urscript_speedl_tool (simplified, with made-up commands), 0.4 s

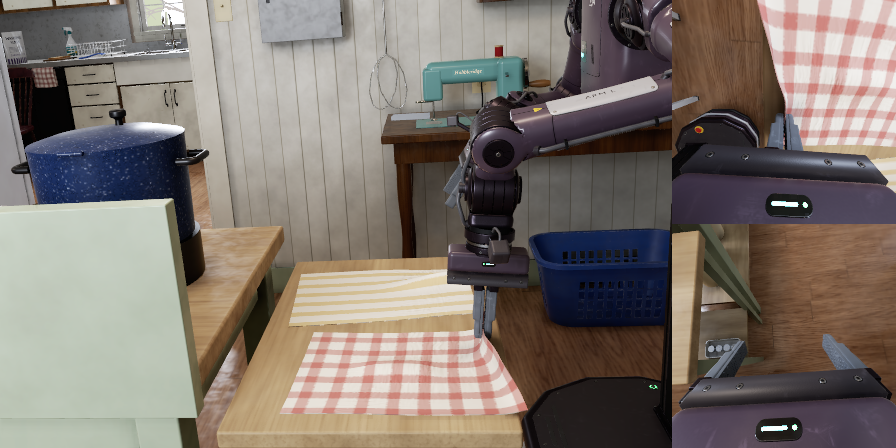R 226 430 1570, -56 83 6, 11 0 99, 110. L 178 467 956, -9 100 -3, -99 -8 15, 2. Camera 1224, -2 29 96, 100 8 0

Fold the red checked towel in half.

right: speedl(in_tool([0.000, 0.000, 0.000, 0.00, 0.00, 0.00]), a=5)
right: rq_move(0)
left: speedl(in_tool([-0.007, 0.023, -0.008, 0.29, -0.02, 0.04]), a=5)
left: rq_move(255)
